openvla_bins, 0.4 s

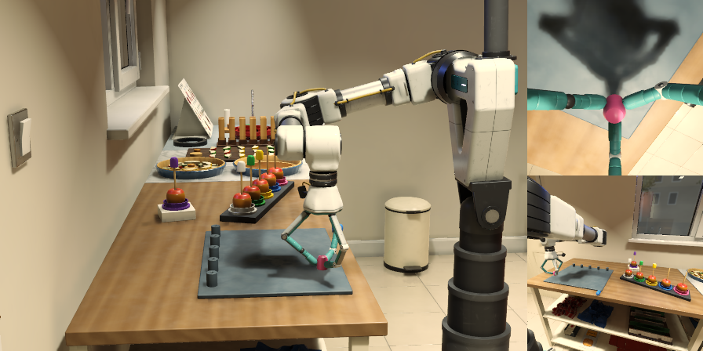R 130 217 1551, 1 98 22, 100 -1 0, 20, tips 0 -17 166, 14 8 166, -14 8 166. Base. Camera 1379, -1 -98 -22

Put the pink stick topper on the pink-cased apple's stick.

124 60 152 128 128 128 8 128 128 128 128 128 128 128 128 128 128 128 128
